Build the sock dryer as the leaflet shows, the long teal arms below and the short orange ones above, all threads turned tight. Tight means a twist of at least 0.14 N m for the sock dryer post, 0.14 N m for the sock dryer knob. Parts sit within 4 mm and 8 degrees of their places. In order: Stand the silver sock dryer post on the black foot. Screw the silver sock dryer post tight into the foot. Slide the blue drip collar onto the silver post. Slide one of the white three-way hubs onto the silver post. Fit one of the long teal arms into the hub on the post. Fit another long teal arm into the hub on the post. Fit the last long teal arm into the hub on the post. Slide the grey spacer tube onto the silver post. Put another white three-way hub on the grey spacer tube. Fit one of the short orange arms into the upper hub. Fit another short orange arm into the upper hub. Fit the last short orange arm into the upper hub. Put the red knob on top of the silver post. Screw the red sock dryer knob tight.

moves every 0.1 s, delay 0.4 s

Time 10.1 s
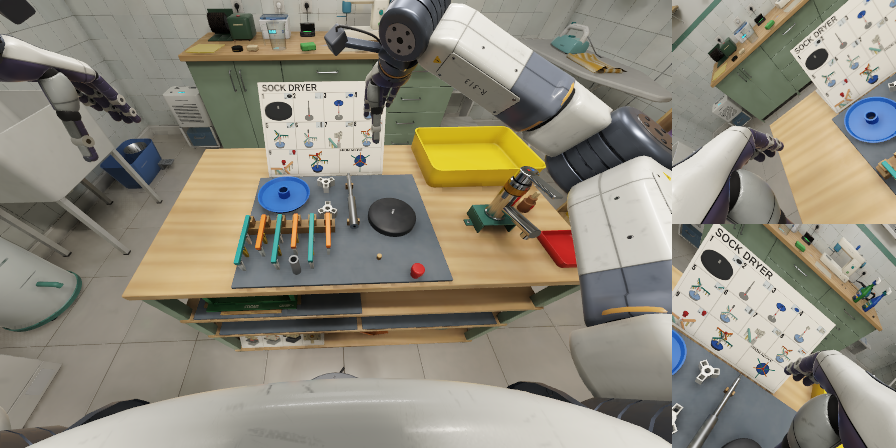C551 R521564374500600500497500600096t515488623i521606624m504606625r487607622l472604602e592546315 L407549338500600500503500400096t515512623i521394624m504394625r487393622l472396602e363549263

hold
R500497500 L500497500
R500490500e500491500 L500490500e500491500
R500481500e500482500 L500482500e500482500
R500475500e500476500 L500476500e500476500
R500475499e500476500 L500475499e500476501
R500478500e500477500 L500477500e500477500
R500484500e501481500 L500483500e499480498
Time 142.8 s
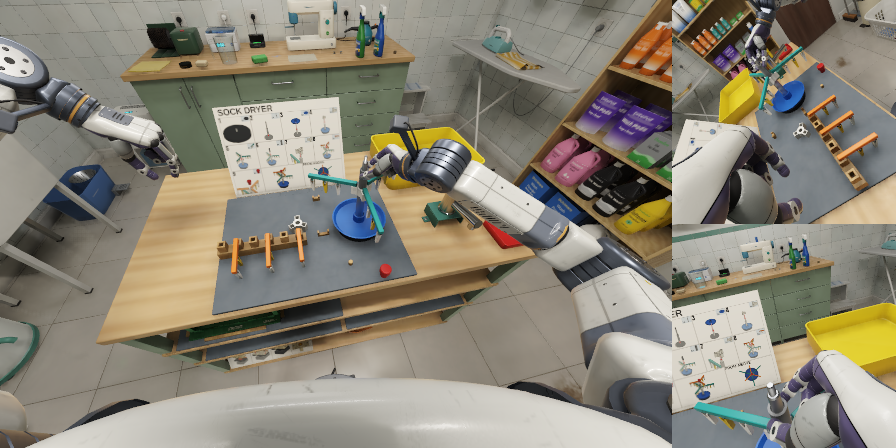C551 R520593367433570523532499595008t515530624i515562625m507545563r490542556l478542551e612587292 L405579350500600501402500480014t515474624i515432626m506457574r490460566l479461559e367555272

Rt500498500i500502500
Rt500496500i500504500 Li500499500
Rt500492500i500509500m500500502r500499502l500499501
Ri500508500m500500504r500497503l501497503
Rt500496500m500500506r500499506l500498505
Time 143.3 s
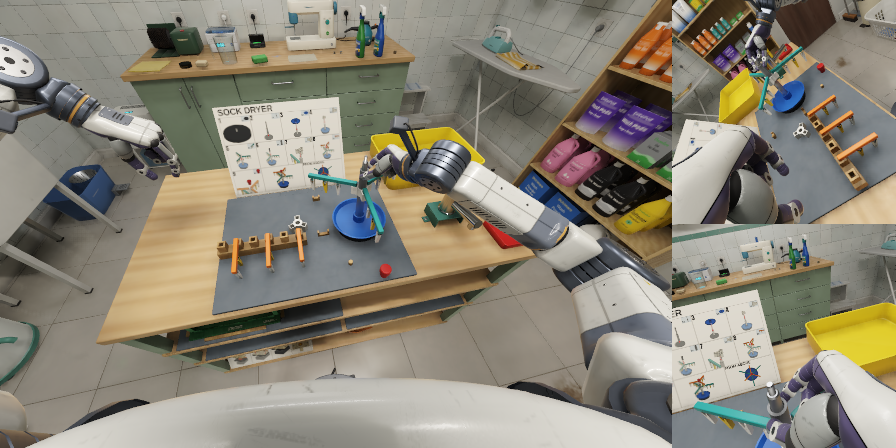C551 R520593367433570523532499595010t515529624i515563625m507545563r490542556l478542551e612587292 L405579350500600501402500480019t515477624i515429626m506457574r490460566l479461559e367555272

Rm499500506r500499504l500499503
Rm499500506r500500503l500500502
Rm500499505r500500502l501500502
R500499500m500500502r500500502
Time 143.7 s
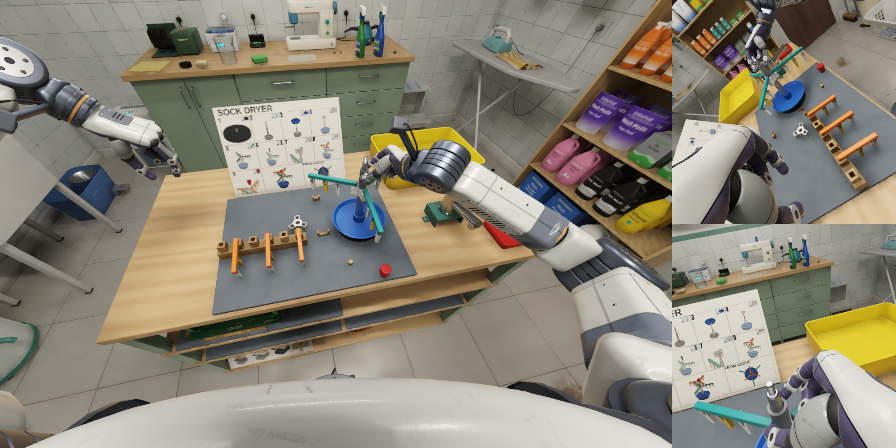C551 R520593367433571523532499595021t515521624i515571625m507545566r490540558l479539553e612587292 L405579350500600501402500480020t515478624i515429626m506457574r490460566l479461559e367555272

Rm500500501r500500502
R504496499m500500501r500500502l500500502 L505504502499500500500
R511491497r500500502 L515511505
R519487497500495498500r500500502l500500502 L529522510498501500500
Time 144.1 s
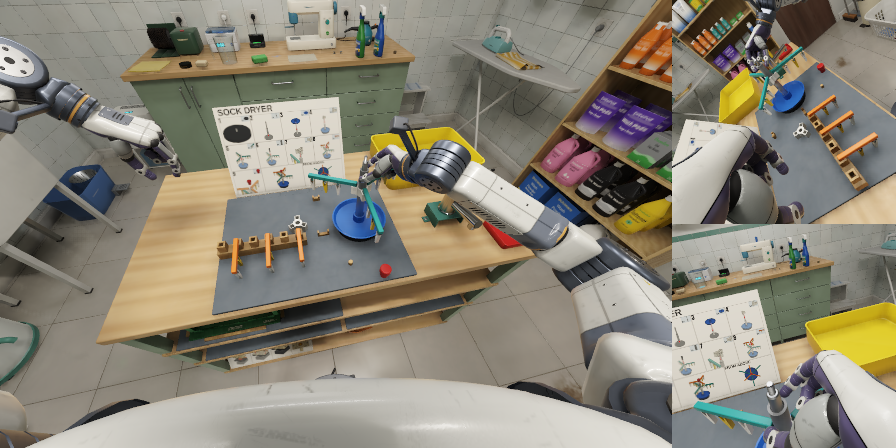C551 R520593367433571523532499595022t515521624i515573625m506544573r490540563l479539557e612587292 L405579350500600501402500480020t515478624i515429626m506457574r490460566l479461559e367555272

R524485499499486495500 L543531514497501500500
R526486503498477492500 L553538517496501500500e516512524
R525488507498472489500 L557541518496500499500e520514528
R523489509500469488500 L557542519497500499500e524516530
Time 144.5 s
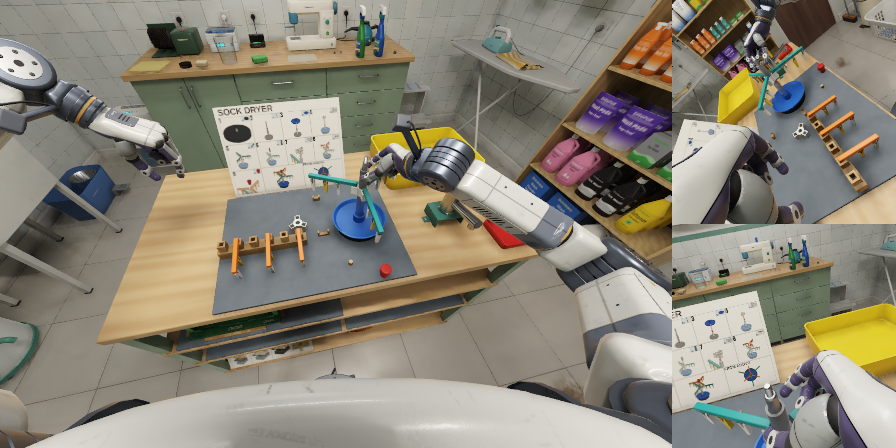C551 R523591367433571523532499595022t515521624i515573625m506544574r490540565l479539559e615584290 L409582351500600500402500480020t515478624i515429626m506457574r490460566l479461559e369557275

R521489508501468488500 L557543519497501499500e529519532
R520489507502467489500 L557543519497501499500e532518531
R521490506504466489500 L559543519497500499500
R521490506506467489500 L556542518497500500500
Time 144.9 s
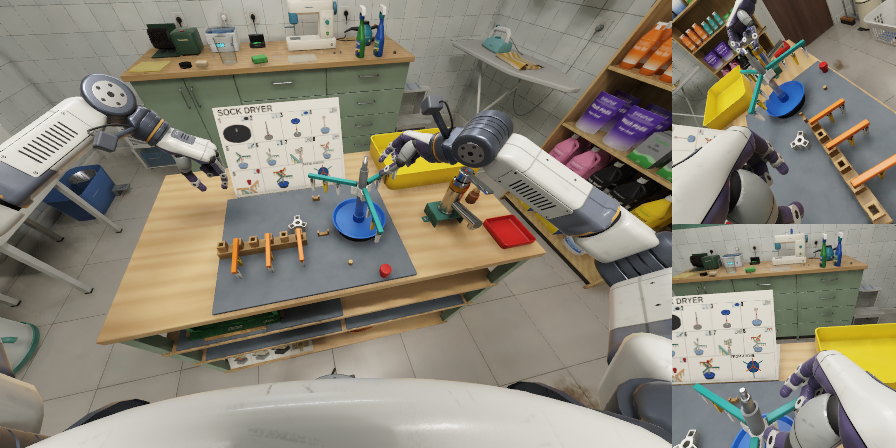C551 R533586367439579500499499600022t515521624i515573625m506544574r490540566l479539560e620574289 L430597358501600494402500481020t515478624i515429626m506457574r490460566l479461559e377563287

R520491506507468489500 L552543517497501500500
R520491505508468490500 L540541513498500499500
R520491505509467491500 L522537507
R520490504510467492500 L507526502500500500500
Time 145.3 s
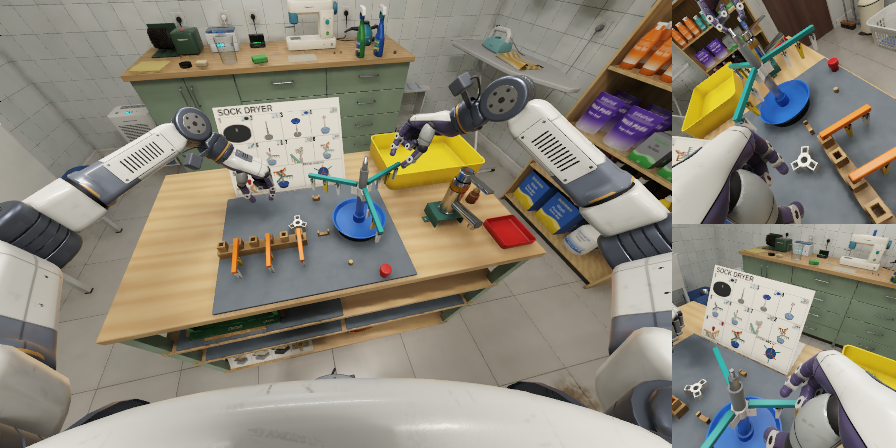C551 R542582369457588479454499589022t515521624i515573625m506544574r490540566l479539560e616569295 L454615365502599489402500482020t515478624i515429626m506457574r490460566l479461559e392571300

R520490503511467493500 L501513500
R521490503512468494500 L499503500
R522491504512468495500
R522492503512468497500
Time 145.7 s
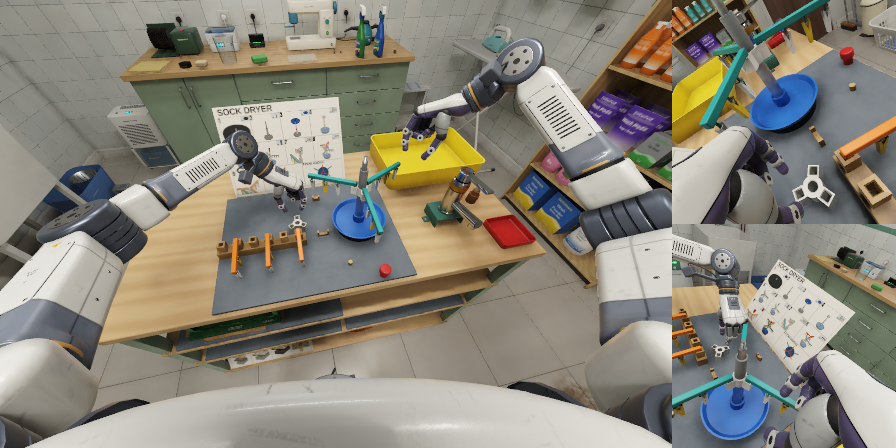C551 R552578371481595475420499559022t515521624i515573625m506544574r490540566l479539560e609565303 L468631369502599485401500483020t515478624i515429626m506457574r490460566l479461559e403578305

R521492503511469498500
R518493503510474499500
R514494502508480500500
R509497501505487500500
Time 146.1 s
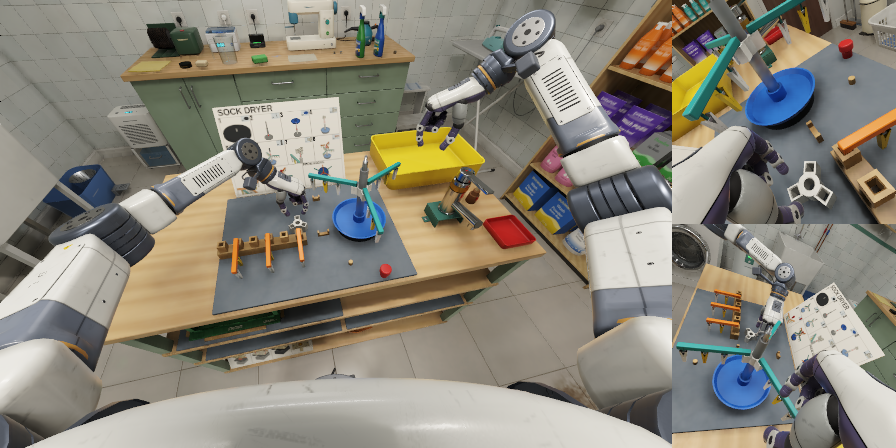C551 R561574373497599487402499517022t515521624i515573625m506544574r490540566l479539560e604559308 L468633369502599486401499483020t515478624i515429626m506457574r490460566l479461559e404579305

R504499500502494500500
R501500500
hold
hold
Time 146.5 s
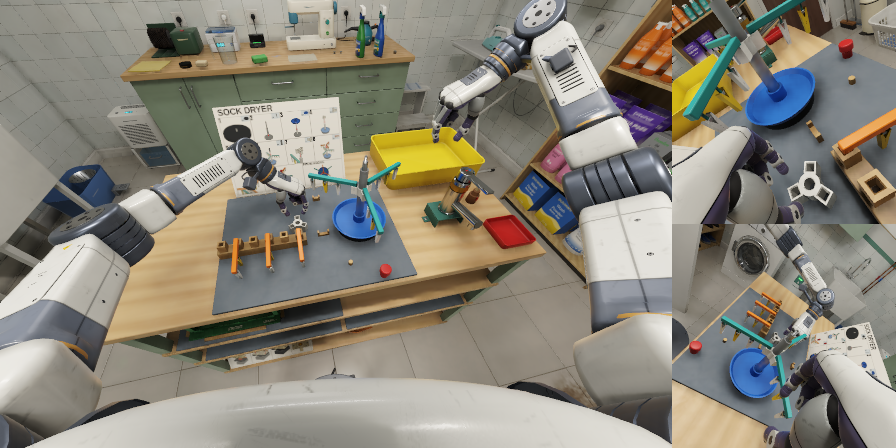C551 R568572374500600499401499483022t515521624i515573625m506544574r490540566l479539560e601555310 L468633369502599486401499483020t515478624i515429626m506457574r490460566l479461559e404579305

L501509501
L501517502e504504500
L501521501
L500518501
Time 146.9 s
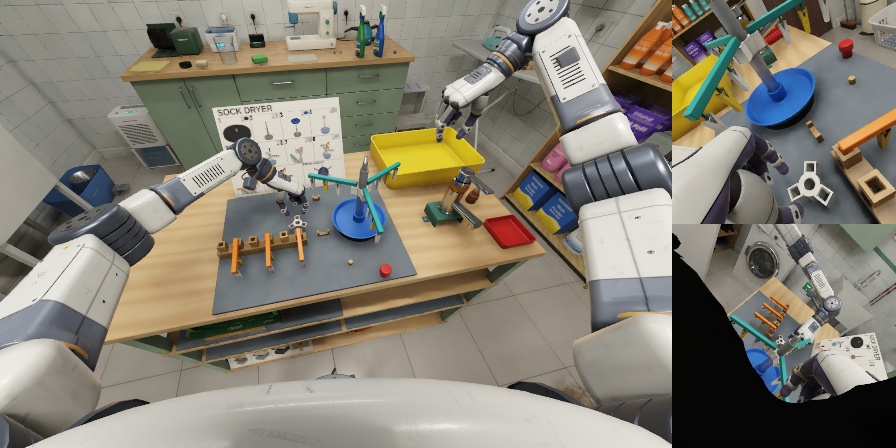C551 R569572374500600500402500480022t515521624i515573625m506544574r490540566l479539560e601555310 L468633369502599486401499483020t515478624i515429626m506457574r490460566l479461559e404579305

L500511500
R500500500 L500504500
hold
hold
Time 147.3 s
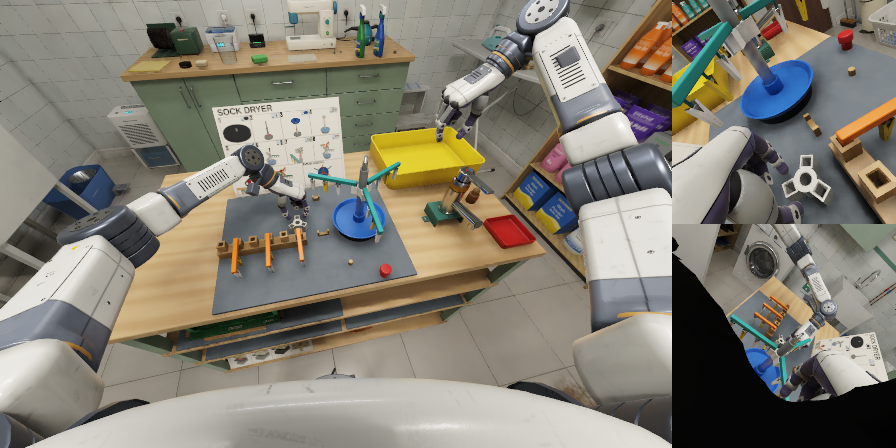C551 R569571374500600500402500480022t515521624i515573625m506544574r490540566l479539560e601555310 L469640370502599485401499483020t515478624i515429626m506457574r490460566l479461559e406581305

Lt500495500i500506500
hold
Lt500495500i500507500
Lt500496500i500507500
Lt500496500i500507500
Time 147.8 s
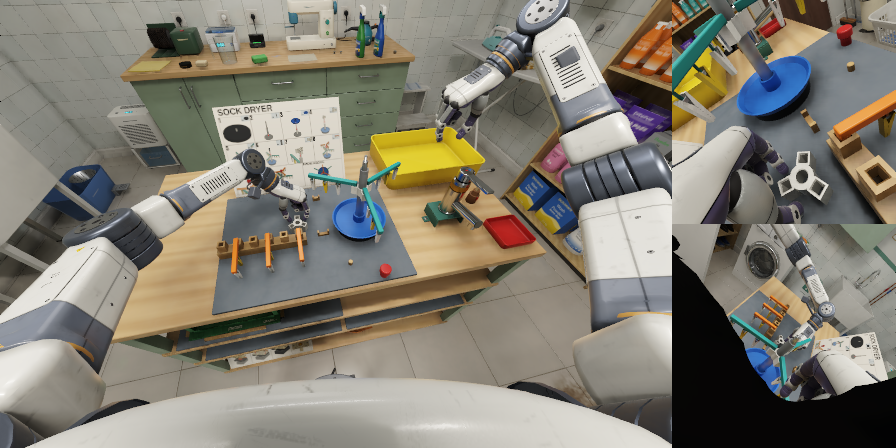C551 R569572375500600500402500480022t515521624i515573625m506544574r490540566l479539560e601555310 L469641370502599486401499483019t515477624i515430626m506457574r490460566l479461559e406581305

Lt500496500i501507500
Lt500496500i501507500
Lt500498499i501505498
Lt501491498i502511496m500500498r500500499l500499499
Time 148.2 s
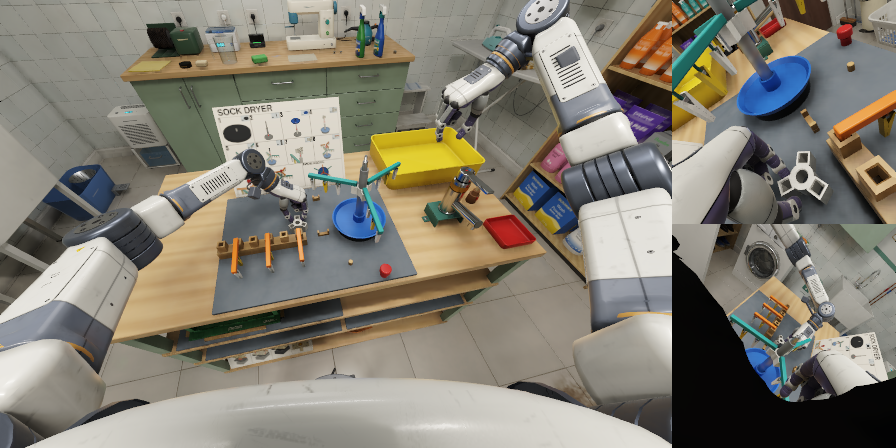C551 R569572375500600500402500480022t515521624i515573625m506544574r490540566l479539560e601555310 L469641370502599486401499483008t515471624i515439626m506457574r490460566l479461559e406581305

Lt502484495i503516493m500500497r500500497l500500497
L499495500t502481494i503517493m500500497l501500497
L499486501t502481494i503517493m500500497r500500497l501500497
L491476510m500500497r500500497l501499498
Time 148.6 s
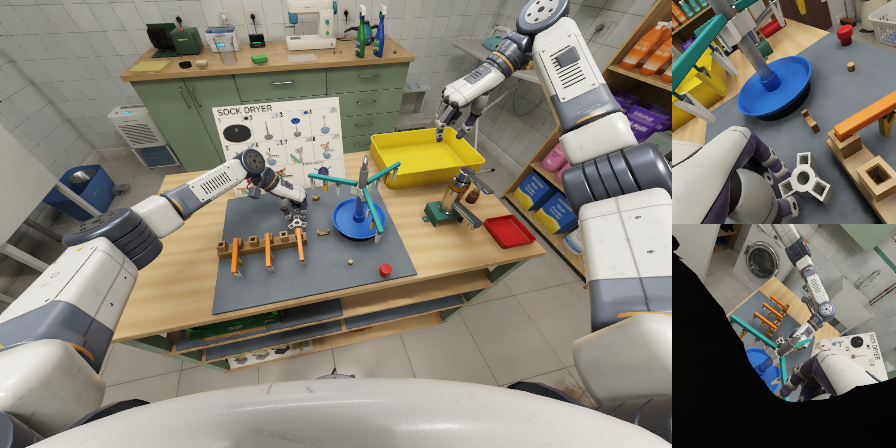C551 R569572375500600500402500480022t515521624i515573625m506544574r490540566l479539560e601555310 L469641370502599486401499483006t515470625i516442626m506457574r490460566l479461559e406581305

L478471522m500500497l500500498
L475461528m500500497r500500497l500500498
L485449522e506471510
L499437512t504482494m500500497r500499497l500499498e502467508
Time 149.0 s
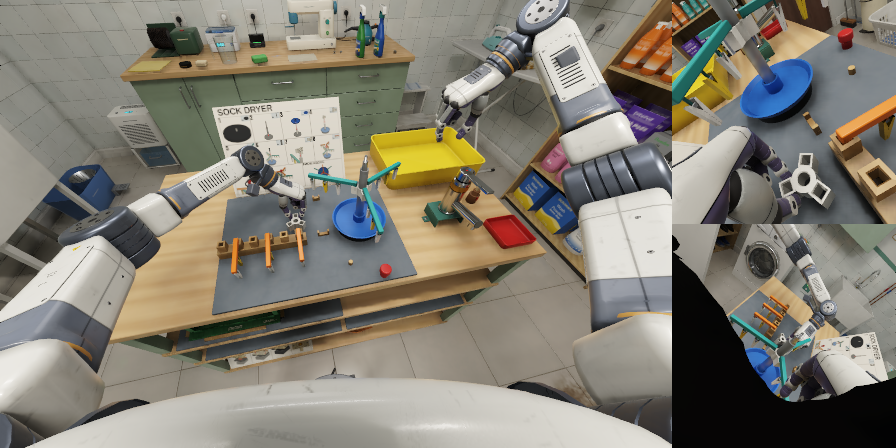C551 R569572375500600500402500480022t515521624i515573625m506544574r490540566l479539560e601555310 L467636371502599486401499483004t515469624i518443626m506456570r490460562l479461555e405579305

L507430504501499500500e498467506
L513429499m500500497l500499498e499466505
L514429498500499500500r499499499
L519432498
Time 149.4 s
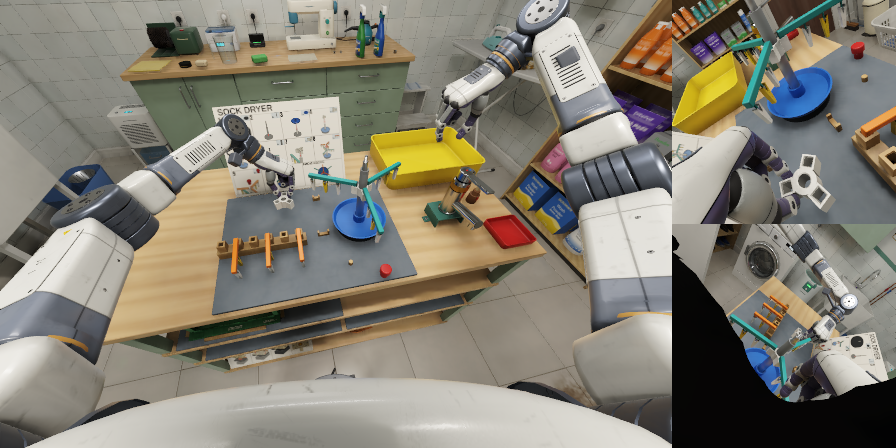C551 R569572374500600500402500480022t515521624i515573625m506544574r490540566l479539560e601555310 L461616380502599486401500483004t514469624i518443626m506456567r491460559l479460553e408568310

L528434497499499500500m500499499l500499499
L540445495499498500500t504483494r500499499
L553456493500498500500e528475510
L563473492500498500500e532481509
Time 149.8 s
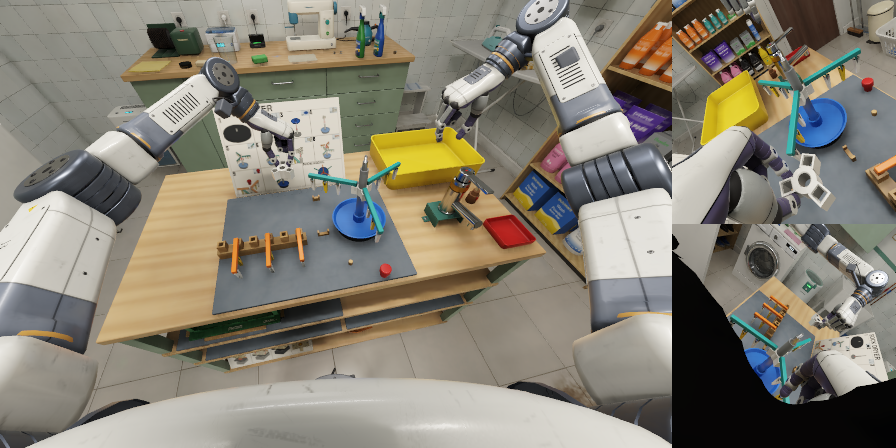C551 R569572375500600500402500480022t515521624i515573625m506544574r490540566l479539560e601555310 L467587379503599487402500482004t515469624i518443626m506456564r490459557l479459551e409555312

L569486491500497500500e535488509
L569496491500497500500e537494508
L568499492500497500500e540495506
L554506493t505483495r500499499e533500504
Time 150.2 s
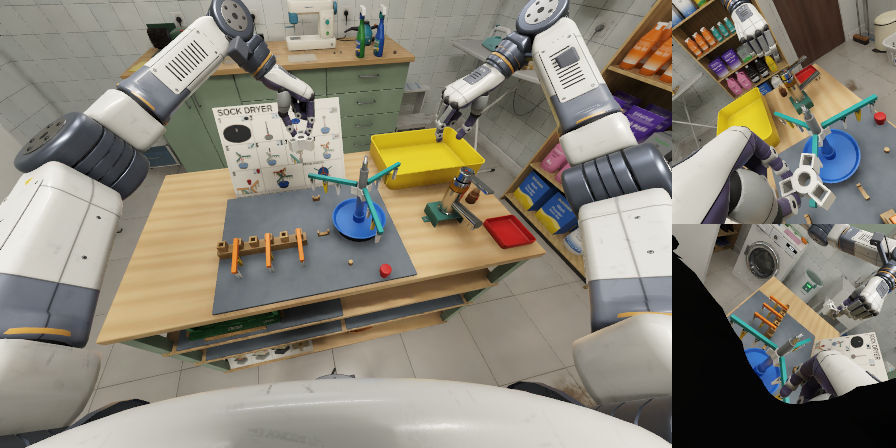C551 R569572375500600500402500480022t515521624i515573625m506544574r490540566l479539560e601555310 L487569377503599486402500479005t516469624i518443626m506455563r490458556l478458551e420545316

L534514495e519506502
Re502497499 L514517498501499499500
L503510500
hold
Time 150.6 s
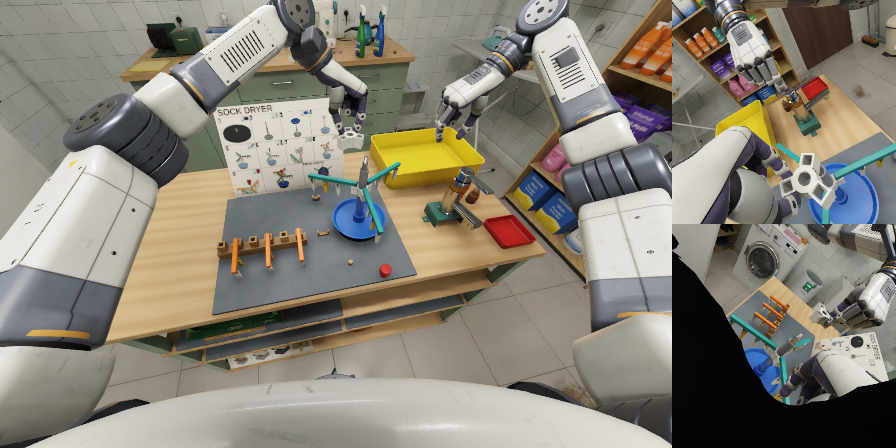C551 R569572375500600500402500480022t515521624i515573625m506544574r490540566l479539560e600555310 L513568373503599486403499476005t516469624i518443626m506455563r490458556l478458551e436543319

L500500500
hold
hold
hold
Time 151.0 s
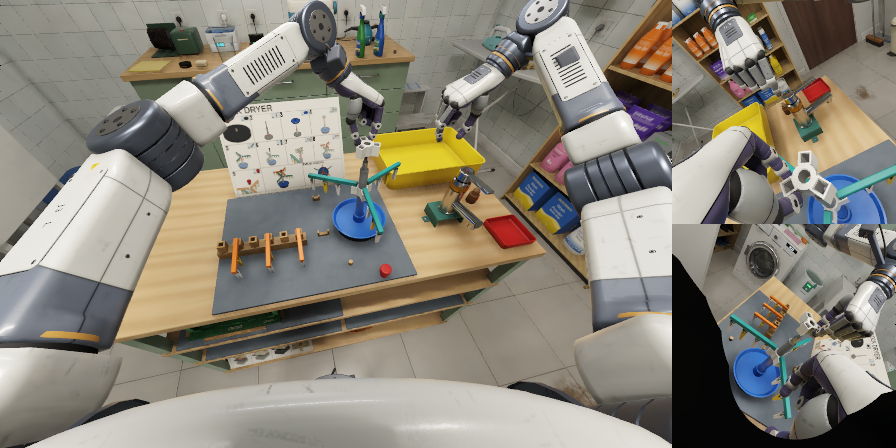C551 R569572375500600500402500480022t515521624i515573625m506544574r490540566l479539560e601554310 L517573372504599487403500475005t518469624i518443626m506455563r490457556l478458551e437545319

L500503501500502500500
L501507503501504500500
L502510503501504500500
L502511502t502482494
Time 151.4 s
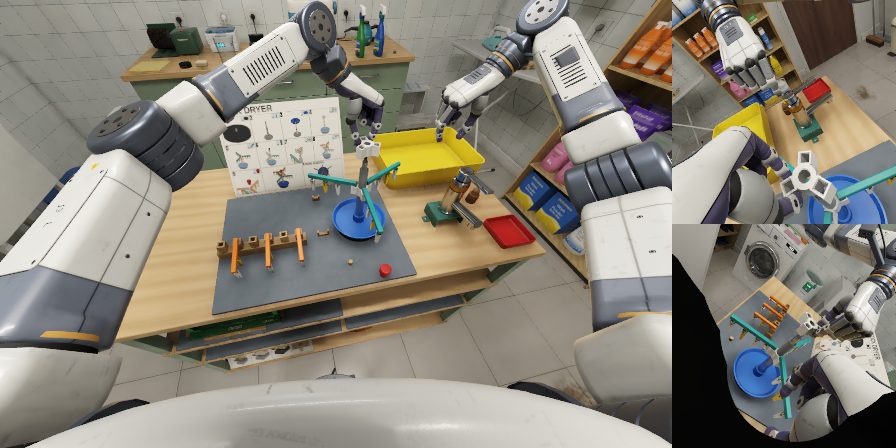C551 R569572375500600500402500480022t515521624i515573625m506544574r490540566l479539560e601554310 L517572373504599487403500475005t518469624i518443626m506455563r490457556l478458551e437545319

L501511501500501500500
L499512500
L499512500
L499512500
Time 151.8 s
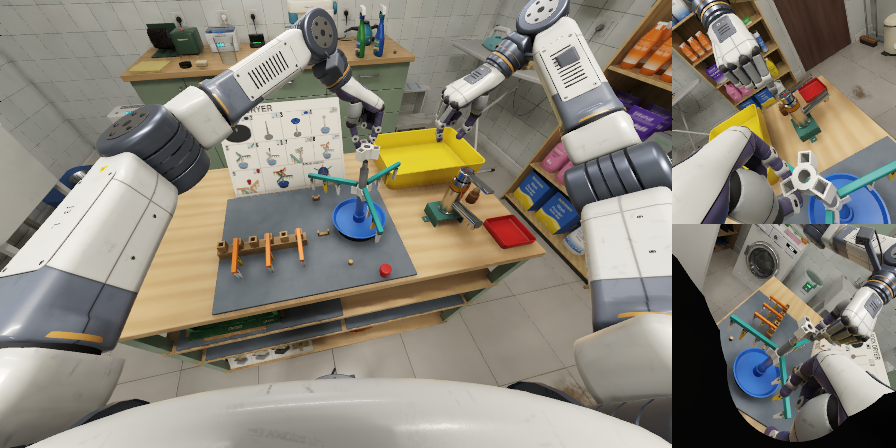C551 R569572375500600500402500480022t515521624i515573625m506544574r490540566l479539560e601554310 L518576373503599487402500479005t518469624i518443626m506455563r490457556l478458551e438547319

L500511500
L500510500
L500508500
L500507500
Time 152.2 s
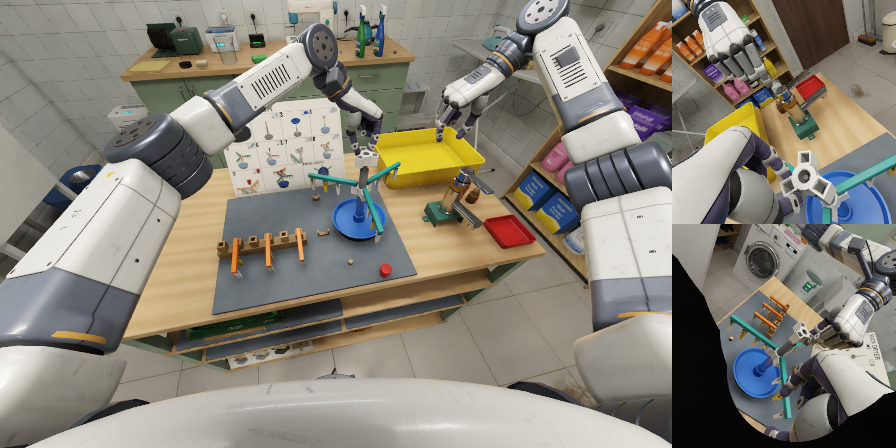C551 R569572375500600500402500480022t515521624i515573625m506544574r490540566l479539560e601554310 L518581374503599487402500479005t518469624i518443626m506455563r490457556l478458551e438550319

hold
hold
hold
Lt501486496i501513495
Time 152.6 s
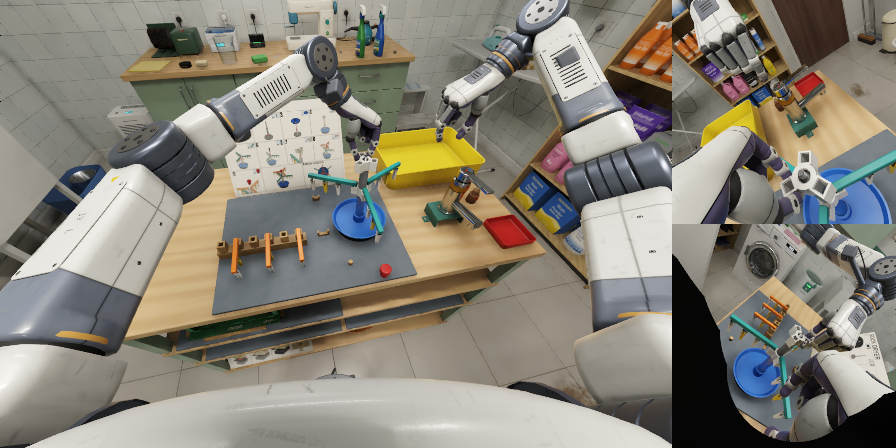C551 R569572375500600500402500480022t515521624i515573625m506544574r490540566l479539560e601554310 L518584374503599487402500479005t518469624i518443626m506455563r490457556l478458551e438552319

L500500500t500495499i500504499
Lt500501500i500499500
Lt500503500i500497500
Lt500505500i500496500
Lt499508500i499489499m500501505r500501504l500501504
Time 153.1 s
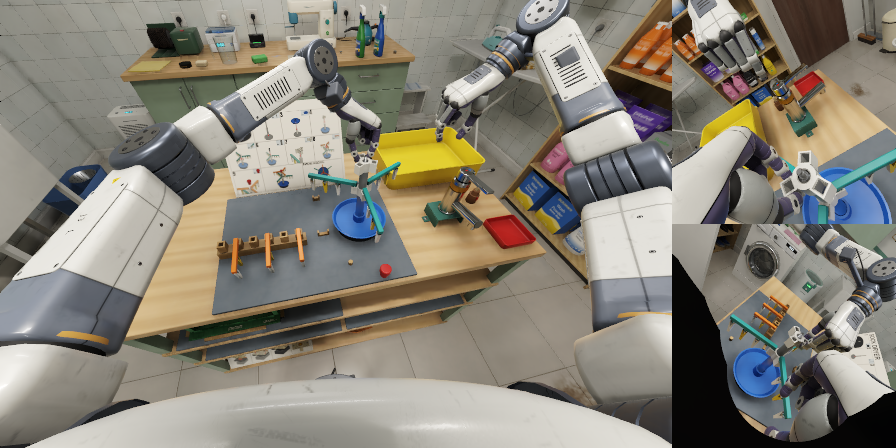C551 R569572375500600500402500480022t515521624i515573625m506544574r490540566l479539560e601554310 L518585374503599487402500479005t518469624i518442626m506455563r490457556l478458551e438552319

Lt498505500i498491499m500500506l500501503
Lt498501500i497495500m500500506r500502507l501502506
Li498499500m500500506r500501503l500500503
Lm500501505r500500502l500500503
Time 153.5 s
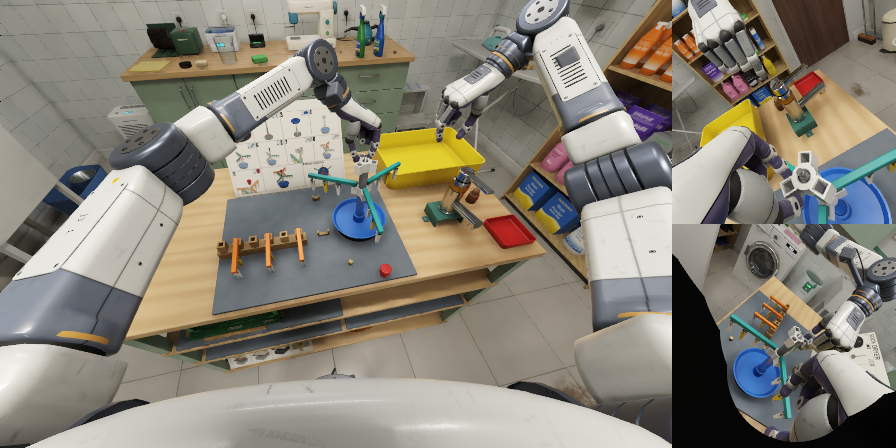C551 R569572375500600500402500480022t515521624i515573625m506544574r490540566l479539560e601554310 L518585374503599487402500479011t518473624i518438626m506455563r490457556l478458551e438552319

Lm500500502r500500502l500500502
Lm500500502
L500499501r500500502
L498492508r500500502l500500501
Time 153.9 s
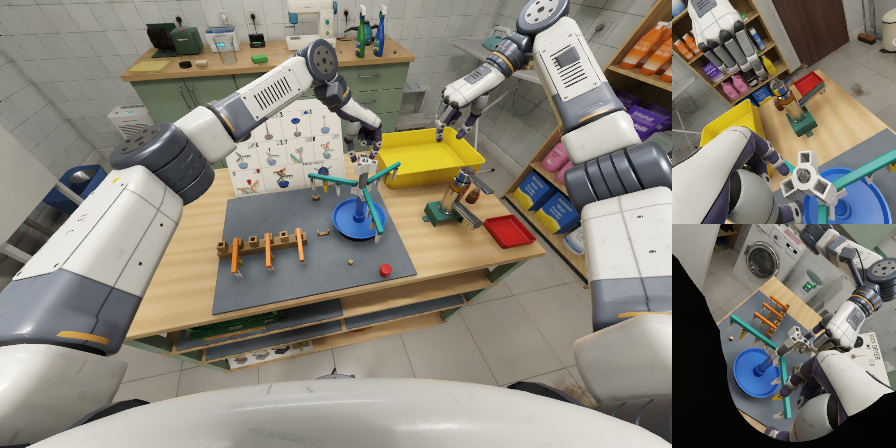C551 R569572375500600500402500480022t515521624i515573625m506544574r490540566l479539560e601554310 L518585374503599487402500479017t516476624i515431625m506456572r490459562l478460556e438552319

L495484515
L483479515502500500500
L470480509505500501500
L456489494508500502500l501501501e450496495
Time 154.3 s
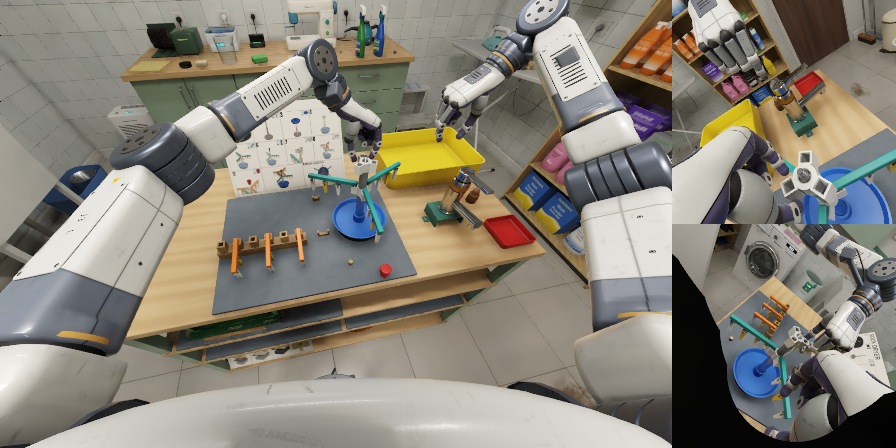C551 R569572375500600500402500480022t515521624i515573625m506544574r490540566l479539560e601554310 L518584375503599487402500479017t516476624i515431625m506457574r490459564l478460558e439552319

L451499479508500502500e433504488
L446512470509500502500e425510481
L446521467509500502500e426515473
L446528466509500502500e431517466
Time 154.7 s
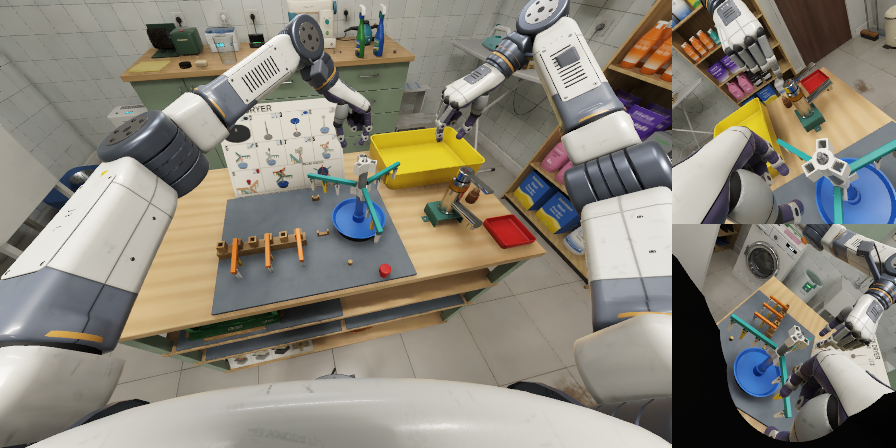C551 R569572375500600500402500480022t515521624i515573625m506544574r490540566l479539560e601554310 L507577378502600494402500480017t516476624i515431625m506457574r490459565l478460559e431548318

L446531467509501502500e436517461
L446531468509501502500
L446530468509501501500
L445531467509500502500
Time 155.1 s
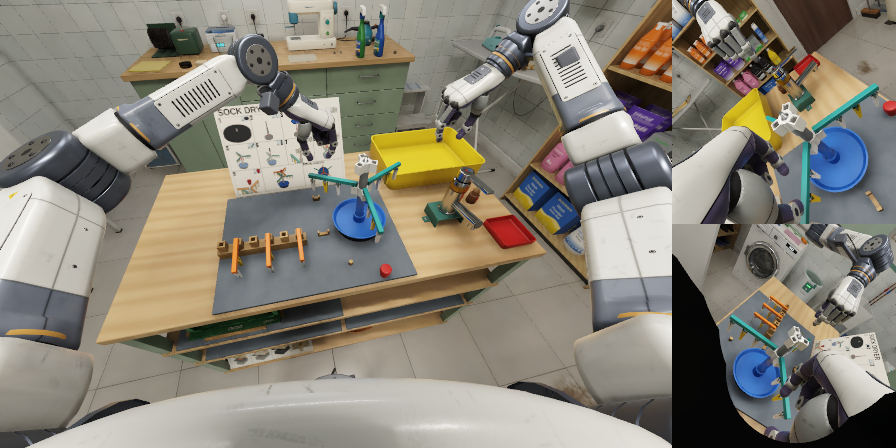C551 R569571375500600500402500480022t515521624i515573625m506544574r490540566l479539560e601554310 L485584366499600507402500479017t516476624i515431625m506457574r490459566l479461560e401553308

L446531467509500502500
L446531467509500502500
L446531468509500502500
L448532469509500502500
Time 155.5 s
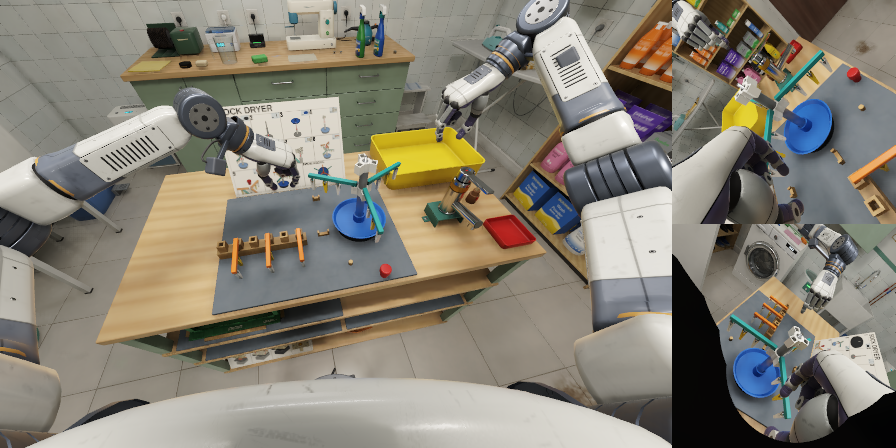C551 R569572375500600500402500480022t515521624i515573625m506544574r490540566l479539560e601554310 L462597353497598521402501480017t516476624i515431625m506457574r490459566l479461560e378560289

L452534472508501502500
L465533479506501502500
L482531490
L495523497
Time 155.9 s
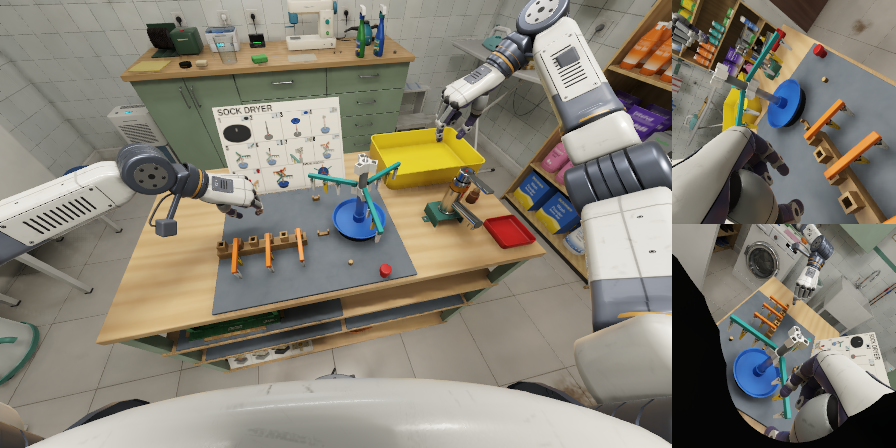C551 R569572375500600500402500480022t515521624i515573625m506544574r490540566l479539560e601554310 L440609341494594534402501480017t516476624i515431625m506457574r490459566l479461560e364561262

hold
hold
L500500500
hold
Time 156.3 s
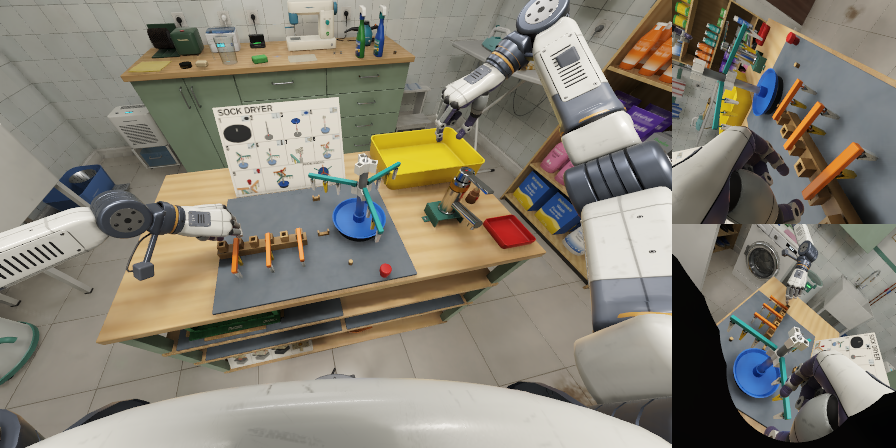C551 R569571375500600500402500480022t515521624i515573625m506544574r490540566l479539560e601554310 L430621335493592539402501481017t516476624i515431625m506457574r490459566l479461560e361561251

L500502500t500499500
L500510501t500494499i500505499m500500499l500500499
L500518502t500499500i499500500m499500500l500499500
L500521501t500494499i501506499m500500499l500500499e501504504
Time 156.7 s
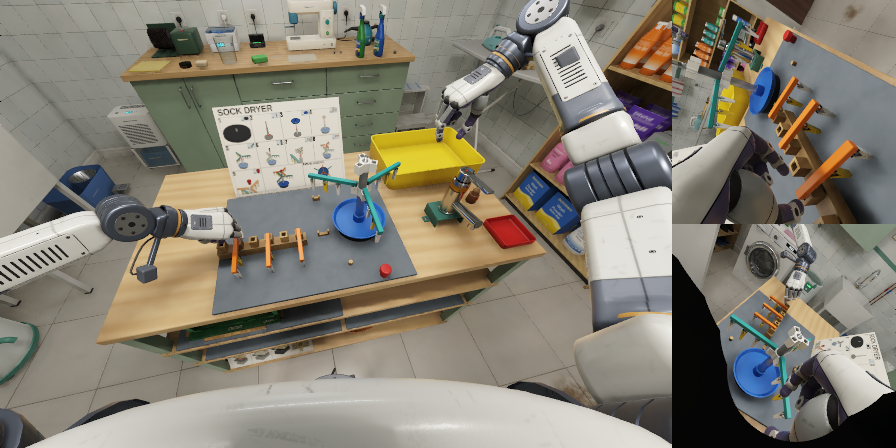C551 R569572375500600500402500480022t515521624i515573625m506544574r490540566l479539560e601554310 L430622335493592539402501481017t516476624i515431625m506457574r490459566l479461560e361561252

L500518500t500501500i500499500m500500501l500500501e501502504
L500510500t500495499i501505499m500500499l500500499
Lt499503501i499498501m500500501l500500501
hold
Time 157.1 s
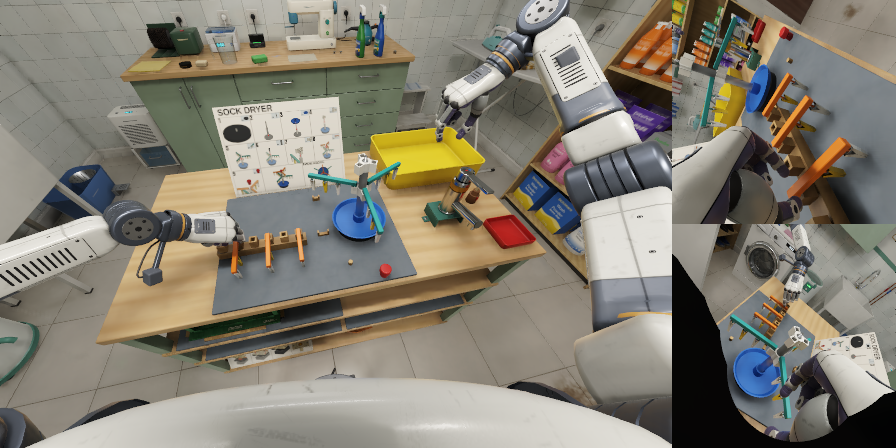C551 R569572375500600500402500480022t515521624i515573625m506544574r490540566l479539560e601554310 L430628336493592539402500481013t516472624i515433625m506457574r490459566l479461559e361563253

hold
Lt500499500i500501500
Lt500494500i500506500
hold
Lt500495500i500506500
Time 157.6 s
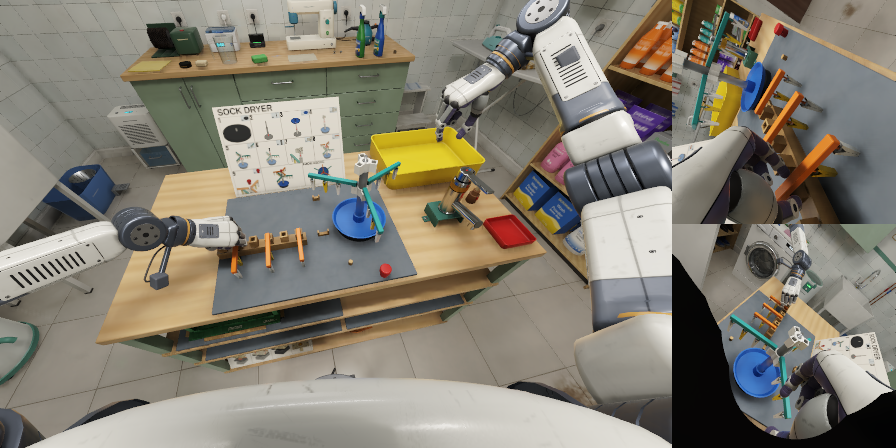C551 R569571375500600500402500480022t515521624i515573625m506544574r490540566l479539560e601554310 L430630336493592539402501481013t515473625i515433626m506457574r490459566l479461560e361563253

Lt500495500i501506500
Lt500495500i501506500
L500501500t500495500i501506500
Lt500493498i501508497l500500499
